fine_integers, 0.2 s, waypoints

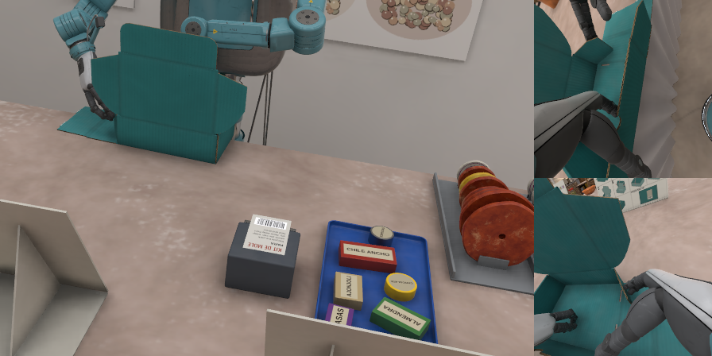R 473 -182 83, -16 82 -55, 88 -13 -46, 96, tips 15 -12 123, 22 108 123, 4 107 125. L 410 2 40, -20 44 -88, -76 50 42, 96, tips 16 12 123, 19 -101 126, 4 -106 125. Base. Camera 1910 323 747, -87 -6 -50, -14 98 12
47346,-18235,8314,-18169,-12230,-4559,9600,1487,-1247,12285,2152,10773,12343,429,10655,12505,40951,229,3967,-13610,27013,7690,9600,1571,1232,12294,1937,-10114,12560,411,-10603,12542,0,0,0

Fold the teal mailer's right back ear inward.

46415,-15903,8697,-18173,-12209,-3600,9600,1471,-1190,12246,2145,10579,12462,440,10607,12481,40828,447,3196,-13553,27046,8269,9584,1560,1248,12336,2637,-11414,11960,415,-10621,12541,4,-6,-2
